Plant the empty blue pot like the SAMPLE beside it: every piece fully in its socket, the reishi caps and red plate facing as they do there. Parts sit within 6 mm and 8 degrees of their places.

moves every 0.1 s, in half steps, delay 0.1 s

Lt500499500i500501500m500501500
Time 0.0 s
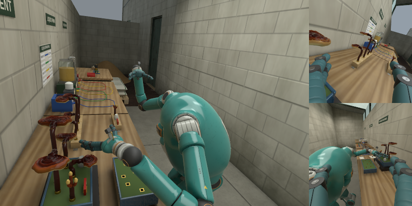C519 R482561560521506403402499479126t500425646i512574647m488574647e489630614 L446606435428507569565474571126t500575645i512426647m488426647e550631366

L498498508501502498500t500491500i500509500m500509500
L495494518503506495500t500488500i500512500m500512500
L492488530505510491500t500489500i500511500m500511500
L490484542505512487500t500492500i500511500m500511500
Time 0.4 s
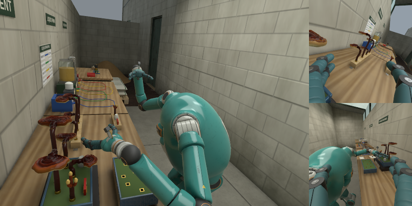C519 R482561560521506403402499479126t500425646i512574647m488574647e489630615 L445606438430508571567471568112t500565646i512436647m488436647e548630365

L486478557506516481500t500493500i500511500m500511500
L486472570507518476500t500494500i500511500m500511500
L488466578503518470500t500494500i500511500m500511500
L490462579500518468500t500494500i500511500m500511500e408390492
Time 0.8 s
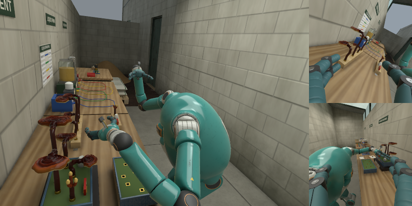C519 R482561560521506403402499479126t500425646i512574647m488574647e489630615 L442600452442514580569457558091t500557646i512449647m488449647e533620362

L494462572497512469500t500493500i500511500m500511500e422386500
L497466558496506470500t500492500i500511500m500511500e435416509
L498466552495502472500t500491500i500505500m500505500e431456521
L500464553494498469500t500491500i500504500m500504500e418482532
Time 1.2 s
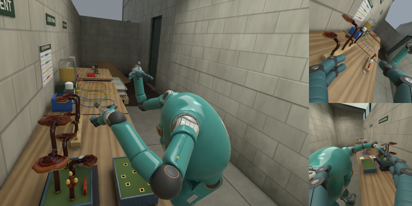C519 R482561560521506403402499478126t500425646i512574647m488574647e489629615 L441593467454528584561442554070t500549646i512461647m488461647e516597362

L502462554493492468500t500491500e406492544
L505464551491488467500t500500499i500503499m500503499
L506464547493486468500t500492499i500509499m500509499
L508466539494482469500t500498500i500501500m500501500
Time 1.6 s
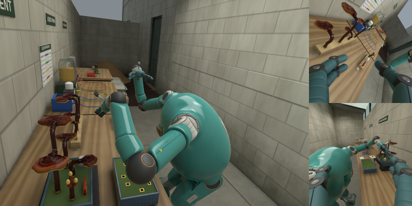C519 R482561560521506403402499479126t500425646i512574647m488574647e489630615 L441585478458544579542433561060t500541646i512464646m488464646e497593370

L510472535493478471500t500489498i500506499m500506499
L510476531495476472500t500499500i500496500m500496500
L509480528497476473500
L510486524496474475500
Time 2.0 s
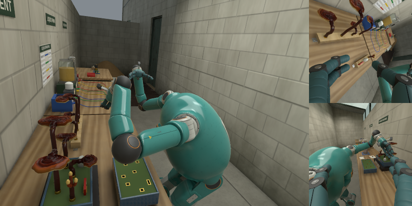C519 R482561560521506403402499479126t500425646i512574647m488574647e489630615 L443580486457557570516429568050t500534645i512467646m488467646e484584380

L511488522498472476500
L511492522499472477500t500501500
L512498520499472477500
L512502520500472475500
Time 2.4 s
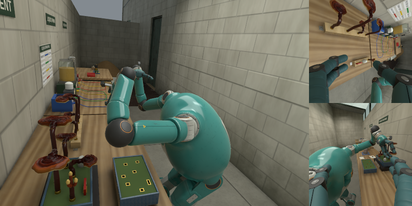C519 R482561560521506403402499479126t500425646i512574647m488574647e489630615 L445578491455567559489430570055t500537645i512464646m488464646e477576389

L512504519502472476500
L512510519502472476500
L511514518502472476500
L512518516502474476500
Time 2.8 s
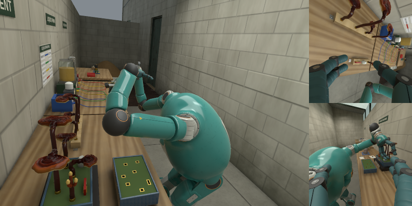C519 R482561560521506403402499479126t500425646i512574647m488574647e489630615 L448580495456574550461434564056t500537645i512464646m488464646e472570397

L513524517502474476500
L513528517502474476500
L513530517502474476500
L516532516502474476500
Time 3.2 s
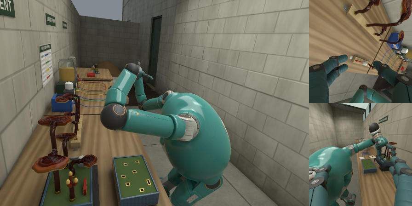C519 R482561560521506403402499479126t500425646i512574647m488574647e489630615 L451586498461581543438442553056t500537645i512464646m488464646e469568404

L517536514501474473500
L519540515501474473500
L519542515501476473500
L519544515501476473500e489510519
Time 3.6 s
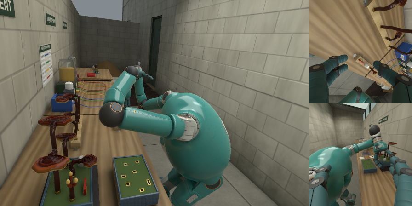C519 R482561560521506403402499479126t500425646i512574647m488574647e489630615 L455594501469588537419456538056t500537645i512464646m488464646e466569409

L522546515502476471500e491512516
L524546514501478470500
L525546512501478470500
L527544513500480472500
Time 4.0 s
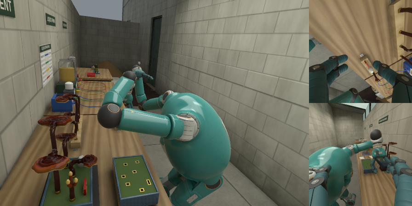C519 R482561560521506403402499479126t500425646i512574647m488574647e489630615 L461604505483593533406475521056t500537645i512464646m488464646e463572413

L526544510499482474500
L522536510499484477500
L518528508499488481500
L515520506499490486500
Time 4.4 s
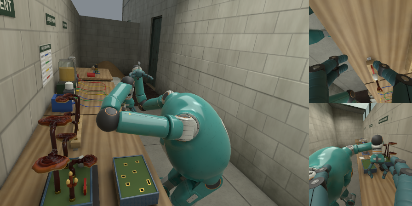C519 R482561560521506403402499479126t500425646i512574647m488574647e489630615 L466613507496595531401493508056t500537645i512464646m488464646e461577416

L511516504499492490500
L506510501
L503504499501500498500
L500500500
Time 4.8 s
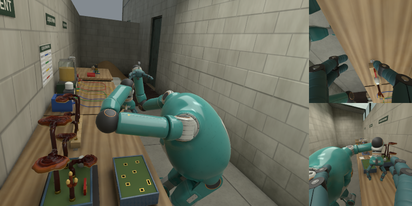C519 R482561560521506403402499479126t500425646i512574647m488574647e489630615 L469616508501595531400500504056t500537645i512464646m488464646e461579417

hold
hold
R500496500 L500500500
R500490500e493492492 L500502500e503494499
R503482499e490484485 Le504490498
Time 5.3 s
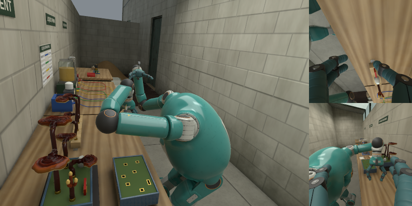C519 R482560560521506403402499479126t500425646i512574647m488574647e489629615 L469616508501595531400500504056t500537645i512464646m488464646e461579417

R503476499e492478486 Le505486496
R502472501e495472488 L500504500e507486495
R500468500499500502500e498466487 Le509482496
R500464500e499462486 L500502500e510480494
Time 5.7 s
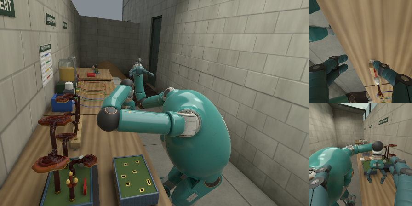C519 R483554560521506403402498478126t500425646i512574647m488574647e487624612 L468616508501595531400500504056t500537645i512464646m488464646e462577416

R500462500e501460487 Le513478493
R503458499e502456488 Le515476494
R503458499502500501500e502454488 Le516474495
R500458500e505454487 Le519472495
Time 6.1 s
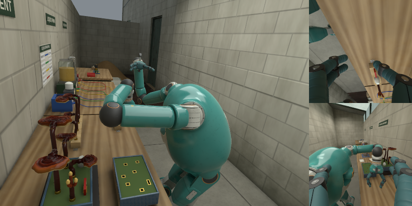C519 R483545560521506403402497478126t500425646i512574647m488574647e487616609 L469616508501595531400500504056t500537645i512464646m488464646e465571415

R500460500e511456485 Le523472497
R500464500e514458483 Le527470497
R500470500e515464486 Le526470499
R500476500e513470489 L500500500e523476499
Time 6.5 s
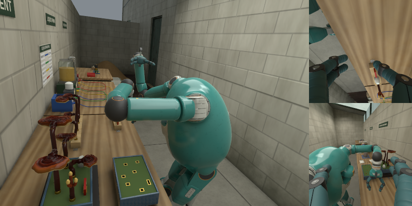C519 R483536560521507403402497478126t500425646i512574647m488574647e489605606 L469616508501595531400500504056t500537645i512464646m488464646e469565414

R496480500e510476490 Le519482499
R496484500501500498500e508478493 L498496499e516484500
R496492500e507488495 Le511488501
R496498500
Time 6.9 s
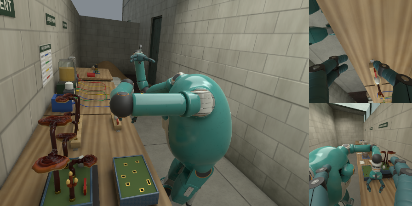C519 R482533560522507403402498478126t500425646i512574647m488574647e492599603 L469616508501595531400500504056t500537645i512464646m488464646e474560414

hold
L500498500
R503496499500500500500
R503498499
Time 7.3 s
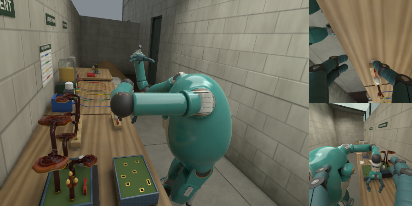C519 R482533560521507403402498478126t500425646i512574647m488574647e492599603 L469616508501595531400500504056t500537645i512464646m488464646e474560414

hold
B500499501
B500496502
B501492504
B502489506
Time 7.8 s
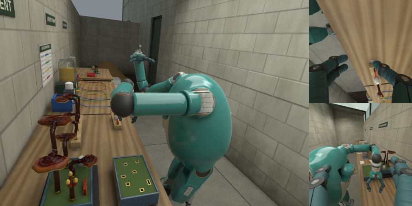C519 R482533560522507403402499478126t500425646i512574647m488574647e492599603 L468616508501595531400500504056t500537645i512464646m488464646e475560415

B502486508
B502483509
B502480510
B503477512
